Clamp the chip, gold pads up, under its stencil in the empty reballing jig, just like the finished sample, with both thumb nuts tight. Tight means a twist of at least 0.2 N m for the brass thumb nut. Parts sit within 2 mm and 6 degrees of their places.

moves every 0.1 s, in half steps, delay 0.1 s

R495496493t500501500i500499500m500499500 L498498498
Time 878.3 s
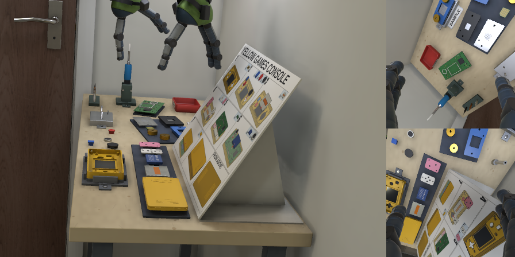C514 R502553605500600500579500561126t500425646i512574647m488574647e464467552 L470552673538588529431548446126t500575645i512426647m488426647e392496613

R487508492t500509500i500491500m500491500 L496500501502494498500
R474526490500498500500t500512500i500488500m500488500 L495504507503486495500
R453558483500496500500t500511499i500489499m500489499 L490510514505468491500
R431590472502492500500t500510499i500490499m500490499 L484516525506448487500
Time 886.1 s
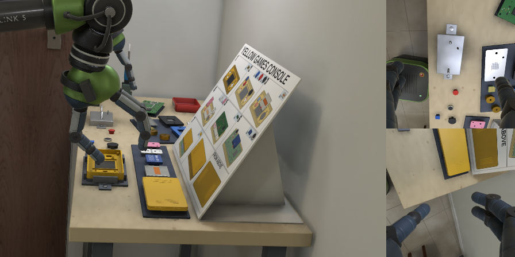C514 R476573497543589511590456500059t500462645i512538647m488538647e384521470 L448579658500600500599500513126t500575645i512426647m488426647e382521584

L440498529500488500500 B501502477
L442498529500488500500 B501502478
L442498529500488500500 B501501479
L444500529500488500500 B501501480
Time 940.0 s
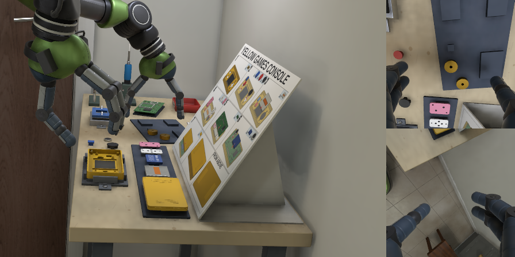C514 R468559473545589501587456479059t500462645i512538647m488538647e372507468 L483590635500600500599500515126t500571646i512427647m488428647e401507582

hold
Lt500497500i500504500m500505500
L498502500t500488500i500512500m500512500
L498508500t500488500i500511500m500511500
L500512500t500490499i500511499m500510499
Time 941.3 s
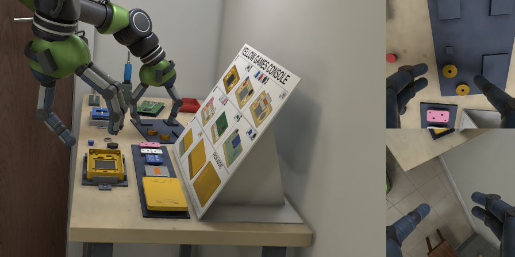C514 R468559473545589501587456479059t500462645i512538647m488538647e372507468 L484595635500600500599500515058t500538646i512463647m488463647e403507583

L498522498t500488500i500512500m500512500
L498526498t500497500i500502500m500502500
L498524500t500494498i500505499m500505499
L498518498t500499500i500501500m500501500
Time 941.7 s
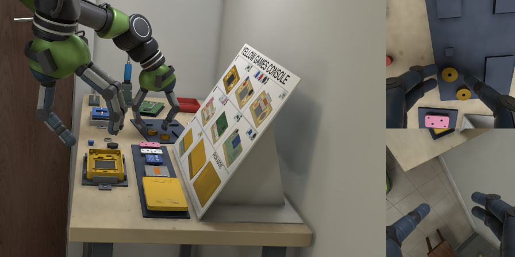C514 R468559473545589501587456479059t500462645i512538647m488538647e372507468 L484599635500600500599500515038t500528646i512473647m488473647e404506584

Lt500496499i500504499m500504499
Lt500499501i500502501m500502501
Lt500498500i500501500m500501500
Li500502501m500502501
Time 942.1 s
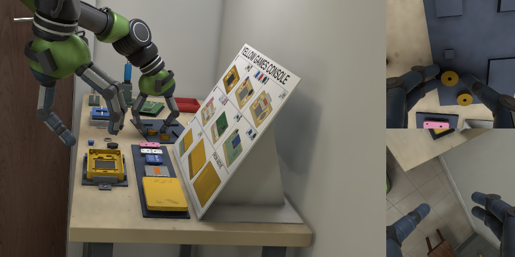C514 R468559473545589501587456479059t500462645i512538647m488538647e372507468 L484601635500600500599500515031t500524645i512476647m488476647e405506585

Lt500496500i500505500m500505500
hold
Lt500496501i500505500m500506500
Lt500496500i500505500m500505500
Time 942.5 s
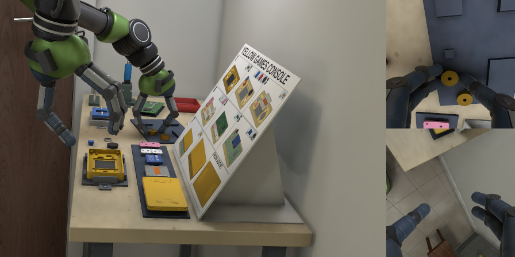C514 R468559473545589501587456479059t500462645i512538647m488538647e372507468 L484601635500600500599500515022t500520645i512481647m488481647e405506585

Lt500495500m500504500
Lt500497499i500502499m500502499
Lt500495498i500504498m500504498
Lt500492496i500507497m500506497
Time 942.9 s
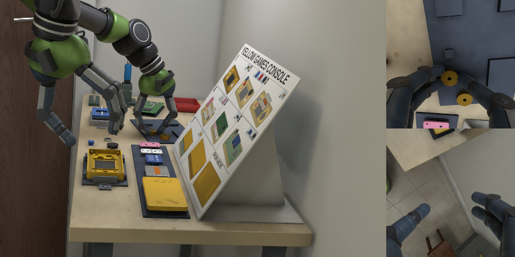C514 R468559473545589501587456479059t500462645i512538647m488538647e372507468 L484601635500600500599500515017t500518645i512483646m488484646e405506585

L498498500t500493497m500506498
hold
hold
hold
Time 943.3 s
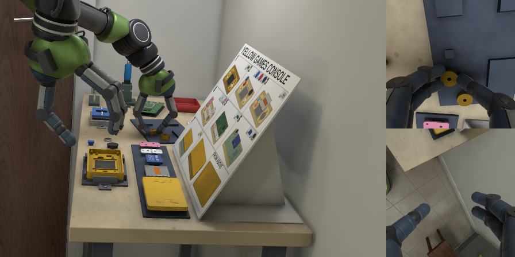C514 R468559473545589501587456479059t500462645i512538647m488538647e372507468 L484601635500600500599500515016t500517644i512484646m488484646e405506585

L498486498m500506498
L498472500
L494452503500498500500
L485438510500494500500
L462446530498480500500
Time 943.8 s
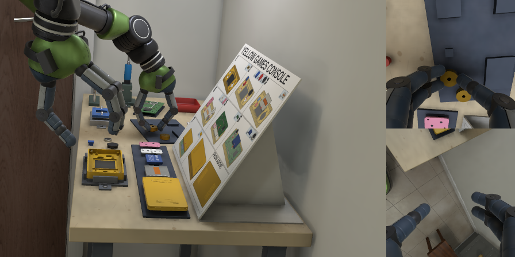C514 R468559473545589501587456479059t500462645i512538647m488538647e372507468 L484596635500600500599500515016t500517644i512484646m488484646e402507583

L437462552498468500500
L418482571498456500500
L405494583500450500500
L402500588500448500500
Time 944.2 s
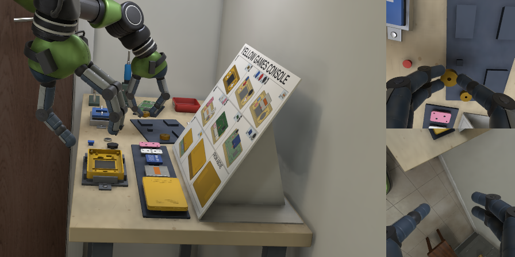C514 R468559473545589501587456479059t500462645i512538647m488538647e372507468 L474591643500600499595500532016t500517644i512484646m488484646e398507581

L400504588502448500500
L402504586502450502500
L405504583502452502500
L416502573500456502500
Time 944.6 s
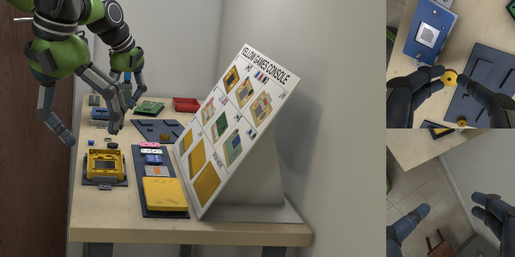C514 R468559473545589501587456479059t500462645i512538647m488538647e372507468 L459591657501600499582500557016t500517644i512484646m488484646e397507581

L428502561500462500500
L444502547500472502500
L460500532502480502500
L477498520
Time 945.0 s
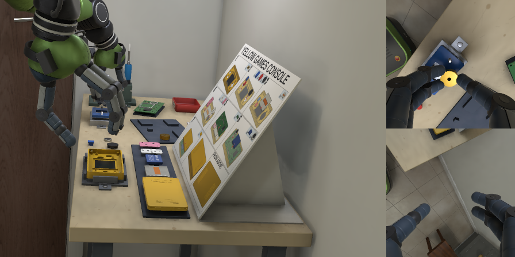C514 R468559473545589501587456479059t500462645i512538647m488538647e372507468 L449592666501600499570500572016t500517644i512484646m488484646e397507583

L487498508502494500500
hold
hold
hold
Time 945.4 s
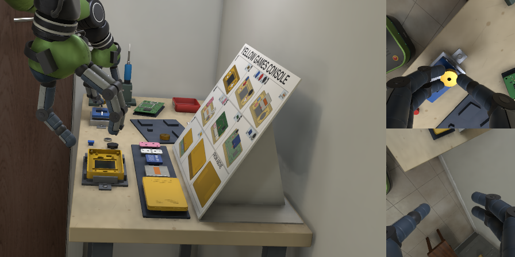C514 R468559473545589501587456479059t500462645i512538647m488538647e372507468 L447592668500600500567500574016t500517644i512484646m488484646e397507583

hold
L498500500
L498502500500500502500
L498506500
L498508500
L498510500
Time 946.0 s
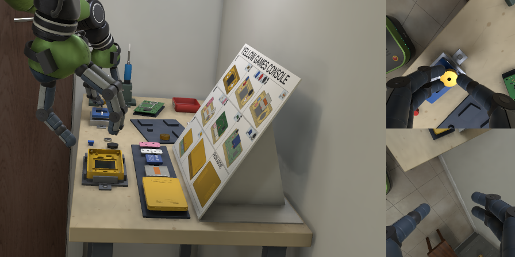C514 R468559473545589501587456479059t500462645i512538647m488538647e372507468 L447593668500600500567500574016t500517644i512484646m488484646e397507584

L498510500
L498508498
L498504498
hold
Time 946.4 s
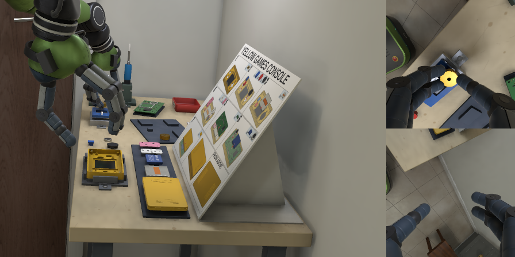C514 R468559473545589501587456479059t500462645i512538647m488538647e372507468 L447595668499600500567500574015t500517644i512484646m488484646e398507584

hold
L498500498500532500500t500492498i500508498m500508498
L497500496498564500500t500486495i500512496m500512496
L497498496500594498500t500483493i500514495m500514495
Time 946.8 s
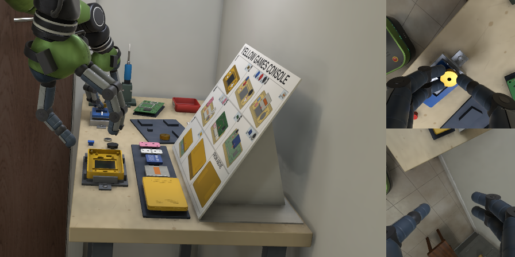C514 R468559473545589501587456479059t500462645i512538647m488538647e372507468 L446595668499600500572501569015t500517645i512485646m488485646e398507585

L499498496500618498500
L499498496499634496500
L499498496499646496500m500512495
L499498496497650496500
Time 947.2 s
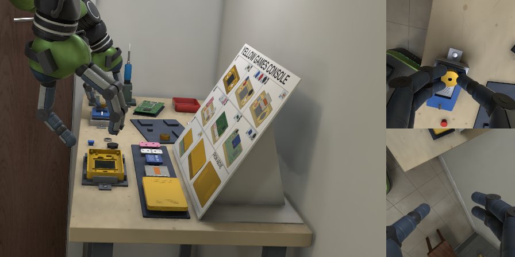C514 R468559473545589501587456479059t500462645i512538647m488538647e372507468 L447595668498600500599502515013t500517645i512486646m488487646e400506593

L497498496498650498500
L497498496498650498500
L497498496498650498500
L497498496498650498500
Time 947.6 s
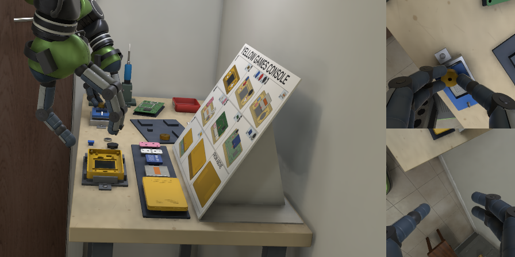C514 R468559473545589501587456479059t500462645i512538647m488538647e372507468 L447595668499600501578501438013t500517644i512486646m488487646e406501607

L495498497496650501500
L495498497496650501500
L495498497498650500500
L495498497498650500500
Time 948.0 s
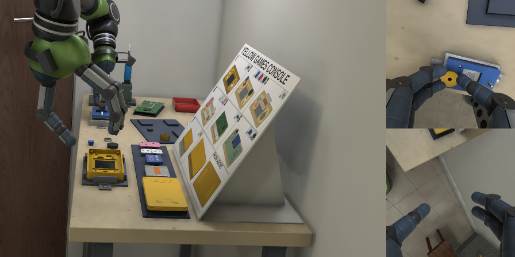C514 R468559473545589501587456479059t500462645i512538647m488538647e372507468 L446595668500600501509501400013t500516644i512486646m488487646e414495618

L496498499498650500500
L496498499498650502500
L496498499498650502500
L496498499500650502500
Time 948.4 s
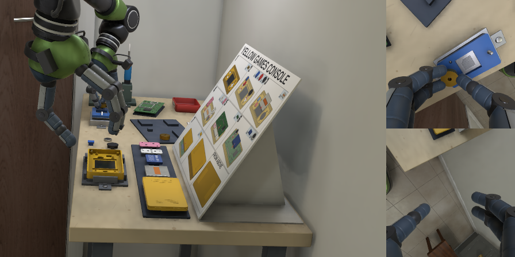C514 R468559473545589501587456479059t500462645i512538647m488538647e372507468 L446595668501600500434501425013t500516644i512486646m488487646e419494617

L496498501500650502500
L496498501500624502500t500489496i500508497m500508497
L496498499500542502500t500498499i500502499m500502499
L498498498500456502500t500501500i500499500m500499500
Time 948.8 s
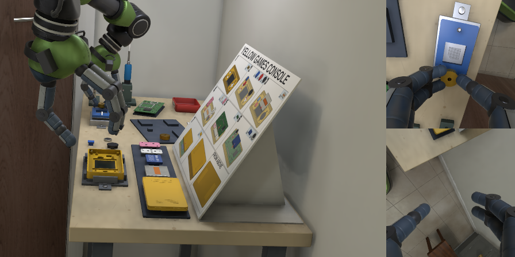C514 R468559473545589501587456479059t500462645i512538647m488538647e372507468 L446595668500600499401500490014t500516644i512486646m488486646e418498609

L497498496500394500500t500503500i500498500m500498500
L500498498500366500500t500504500i500497500m500498500
L498498498500354500500i500497500m500498500
L498496498500350500500
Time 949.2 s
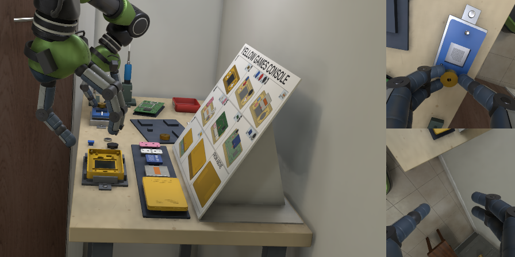C514 R468559474545589501587456479059t500462645i512538647m488538647e372507468 L446595668500600500418501443021t500520644i512482646m488482646e419494617

L499496496498348500500t500499500
L499496494498350500500t500501500i500498500m500497500
L499496496498350498500i500497500
L500496498498350498500t500502501i500497501
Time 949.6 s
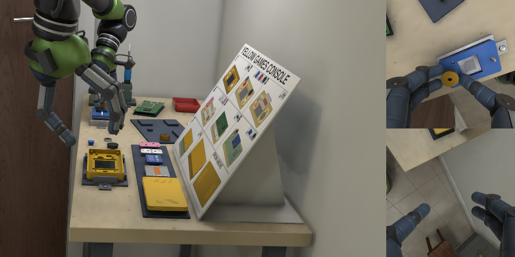C514 R468559473545589501587456479059t500462645i512538647m488538647e372507468 L446595668499600501485501401023t500521644i512481646m488480646e414495618

L500496500500350498500
L500498500500350498500
L500498498500350498500m500499500
L500496498500348498500
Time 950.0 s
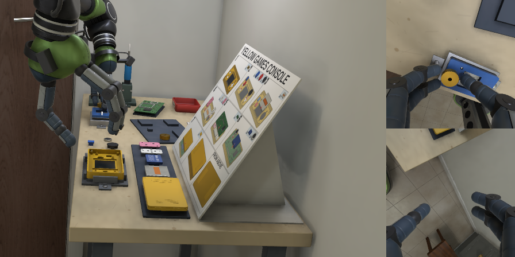C514 R468559473545589501587456479059t500462645i512538647m488538647e372507468 L446595668499600500561501421027t500523645i512478647m488479646e406501609

L500496500502348498500
L500496500502348498500
L498496500504350497500
L498496500504354497500t500495500i500506500m500504500
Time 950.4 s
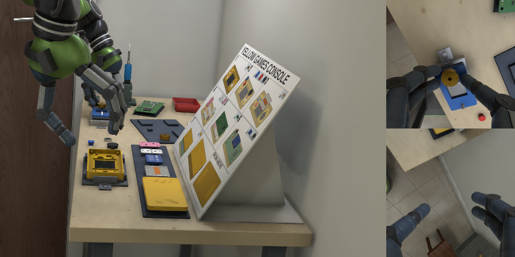C514 R468559473545589501587456479059t500462645i512538647m488538647e372507468 L446595668498600499600502491028t500523645i512478647m488478646e401505595

L498496500504366497500
L498496502504378497500t500495500i500506500m500504500
L501496504506416497500t500501500m500504501
L500498502504480499500t500497499i500502499m500501500
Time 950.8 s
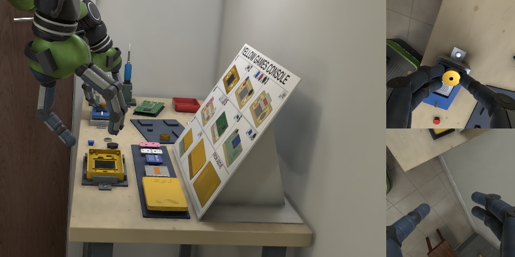C514 R468559473545589501587456479059t500462645i512538647m488538647e372507468 L446595668499600498581502559020t500520646i512484647m488482646e398507586

L500498502504542499500t500490496i500506497m500505498
L500498500502590500500t500485494i500510496m500508496
L500498498502620498500t500491497i500506498m500503499
L500496498500638498500t500490497i500507498m500503499
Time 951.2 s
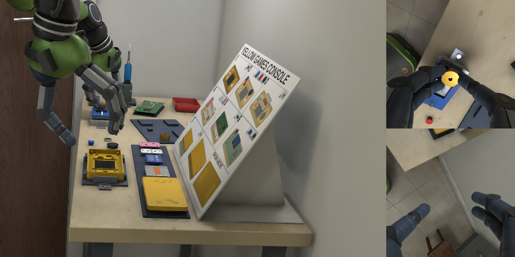C514 R468559473545589501587456479059t500462645i512538647m488538647e372507468 L446595668498600499590502543015t500518645i512485646m488486645e399506589

L499496496499648496500t500489496i500508497m500504498
L499496496499650496500t500487495i500510496m500506497
L497496496497652496500t500486494i500511496m500508497
L497496496498650498500t500484494i500513495m500509497
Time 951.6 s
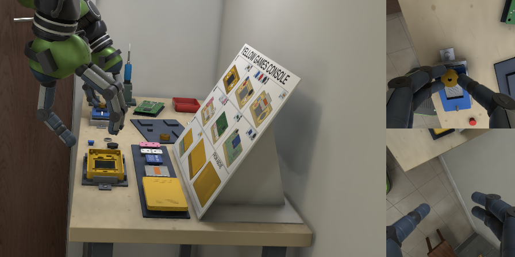C514 R468559473545589501587456479059t500462645i512538647m488538647e372507468 L447595668499600501594501466014t500517644i512485646m488486645e403503601

L497496496496650499500t500484493m500510497
L495496497496650501500
L495496497496650501500m500510496
L495496497498650500500
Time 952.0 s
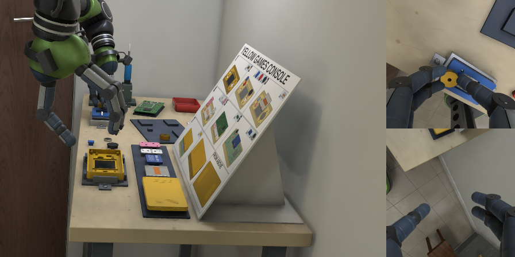C514 R468559473545589501587456479059t500462645i512538647m488538647e372507468 L446595668500600501540501408013t500516644i512486646m488486645e410497615

L496496499498650500500
L496494499498650500500
L496494499498650502500t500486495i500512495m500509497
L496496499498650502500t500485494i500514495m500510497
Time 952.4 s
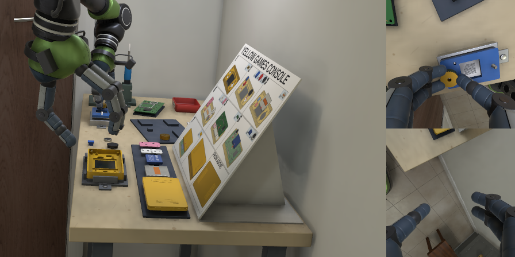C514 R468559473545589501587456479059t500462645i512538647m488538647e372507468 L446595668501600501461501408013t500516644i512486646m488486645e417494619

L496496501498650502500m500510496
L496496501500650502500t500486494i500512495m500509496
L496496501500650502500t500490497i500508497m500506498
L496496499500594502500t500495498i500504498m500503499
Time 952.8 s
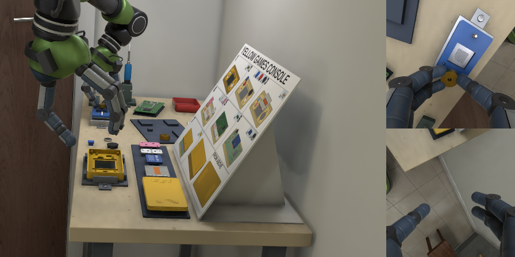C514 R468559473545589501587456479059t500462645i512538647m488538647e372507468 L446595668501600500406501465013t500516644i512486646m488486645e418497611

L498496498500506502500t500500499i500501500m500500501
L497498496500426502500t500501500i500499500m500499500
L497498496500378502500t500503500i500498500m500498500
L497498496500360502500t500503500i500497500m500497499
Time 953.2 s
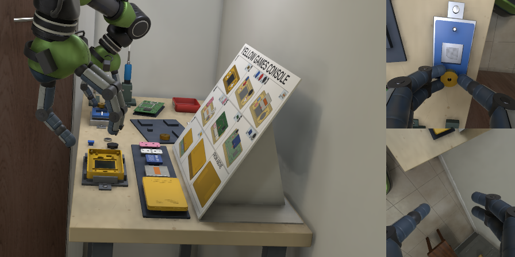C514 R468559473545589501587456479059t500462645i512538647m488538647e372507468 L446595668501600500405501470017t500518644i512484646m488484646e419496613

L497496496498352500500
L497496496498350500500
L497496496498350500500i500497500m500499500
L499496496498350498500t500501501i500497500m500498501
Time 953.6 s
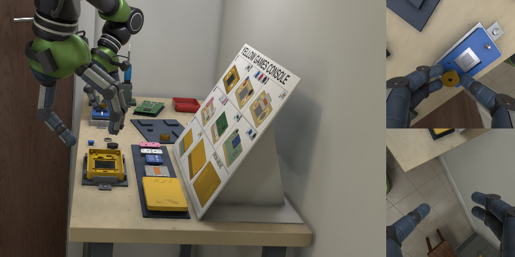C514 R468559474545589501587456479059t500462645i512538647m488538647e372507468 L446595668500600501454501411022t500521644i512482646m488482645e417493619

L499496496498350498500i500497500m500497501
L499496496498350498500t500501501
L500496498498350498500t500501500m500498501
L500498498500350498500
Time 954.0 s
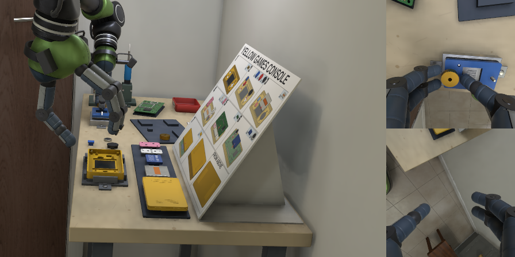C514 R468559473545589501587456479059t500462645i512538647m488538647e372507468 L446595668499600501533501406026t500522645i512478646m488479646e410498614

L500498498500348498500
L500498498502348498500
L498496498502348498500
L498496500502350498500
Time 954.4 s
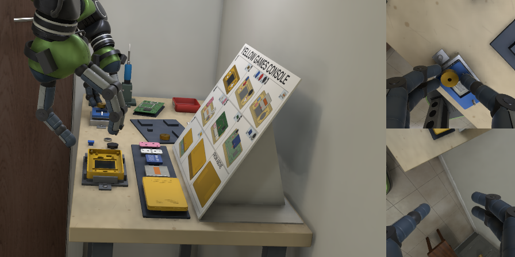C514 R468559473545589501587456479059t500462645i512538647m488538647e372507468 L447595668498600499591501459028t500523645i512478646m488478647e403504600

L498496500502350498500m500501500
L498496500504358497500t500496500i500505500m500505500
L498498500504370499500m500505500
L498498500506384499500t500496500m500505500
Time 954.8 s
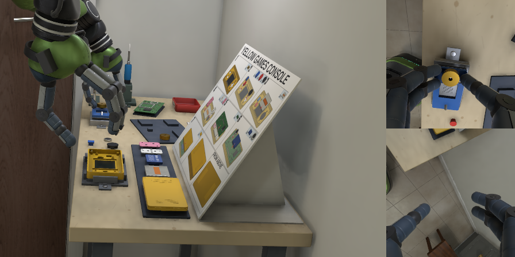C514 R468559473545589501587456479059t500462645i512538647m488538647e372507468 L446595668499600498593502537023t500521645i512480646m488480647e399506588

L500496502506416499500t500499500i500501500m500501500
L500496502506450497500t500494498i500503499m500504499
Lt500487495i500508497m500508497
Lt500485494i500511496m500511496
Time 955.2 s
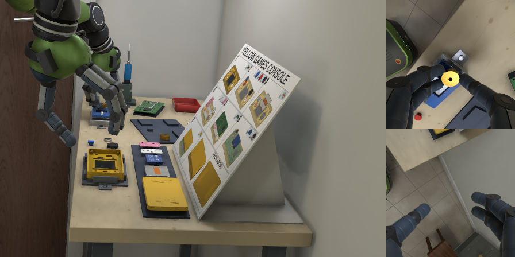C514 R468559473545589501587456479059t500462645i512538647m488538647e372507468 L447595668500600499568501573017t500518645i512484646m488484646e398507584

Lm500511495
Lt500486494i500511496m500512495
L498498498500502500500
L498498498500526500500m500511496
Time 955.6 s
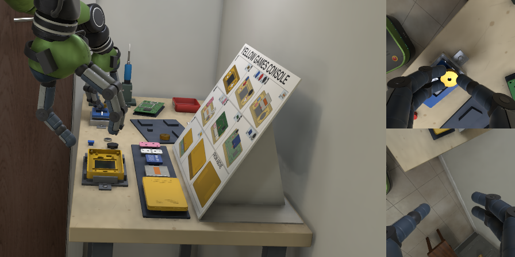C514 R468559473545589501587456479059t500462645i512538647m488538647e372507468 L447595668500600500567500574014t500516644i512485645m488485646e398507584

L498498498500558500500
L498498498500588500500
L497498496500612500500
L499498496500632498500t500484494i500511496m500512496
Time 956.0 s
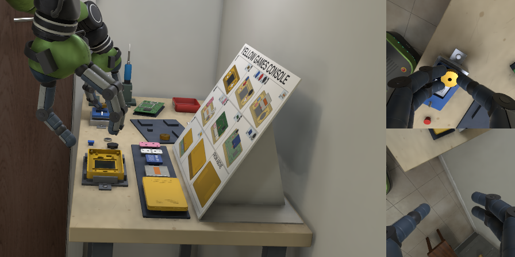C514 R468559473545589501587456479059t500462645i512538647m488538647e372507468 L447595668498600500590502544014t500517644i512486645m488486646e399506588

L499496496499644496500
L497496496497650496500t500483493
L497496496497650496500
L497498496498650498500
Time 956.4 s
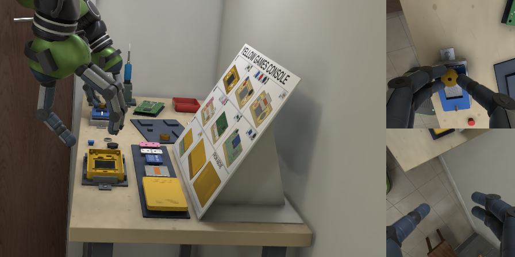C514 R468559473545589501587456479059t500462645i512538647m488538647e372507468 L447595668499600501595501469013t500516644i512486645m488486646e402504599

L497498496498652498500
L497496496496652499500
L495496497496652499500
L495496497496652501500
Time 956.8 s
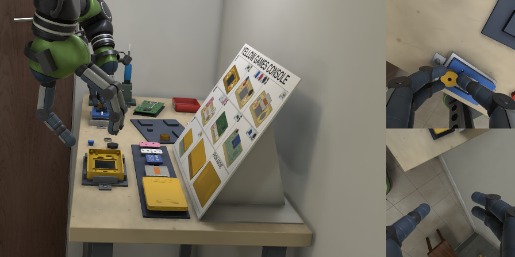C514 R468559473545589501587456479059t500462645i512538647m488538647e372507468 L446595668500600501542501409013t500516644i512486645m488486646e409498613

L496496499496650501500
L496496499498650502500
L496496499498650502500
L496496499498652502500
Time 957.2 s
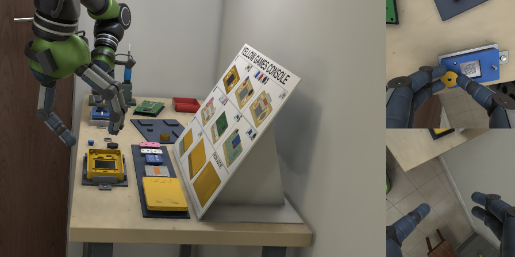C514 R468559473545589501587456479059t500462645i512538647m488538647e372507468 L446595668501600501464501407013t500516644i512486645m488486646e417494619

L496498499498652502500
L496498501498652502500
L496498501500652502500
L496496501501638504500t500488496i500509497m500509497
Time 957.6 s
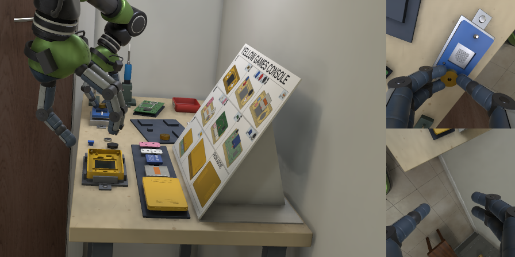C514 R468559473545589501587456479059t500462645i512538647m488538647e372507468 L446595668502600500407501462013t500516644i512486645m488486646e419496613

L496496499501562504500t500496499i500503499m500503499
L497498496501474504500t500501500i500499500m500499500
L497498496500404502500t500502500i500498500m500498500
L497498496500370500500t500503500i500497500m500497500
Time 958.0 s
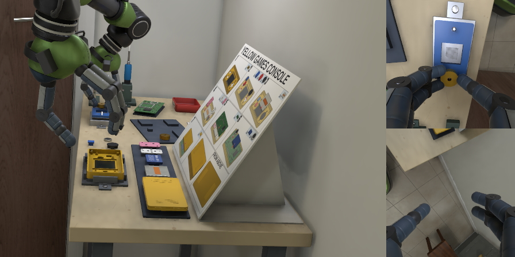C514 R468559473545589501587456479059t500462645i512538647m488538647e372507468 L446595668500600500404500471017t500518645i512484646m488484646e419496612

L497498496500356500500i500497500
L498496498498352500500t500502500
L497496496498350500500
L497496496498350500500t500500499i500498500m500498500
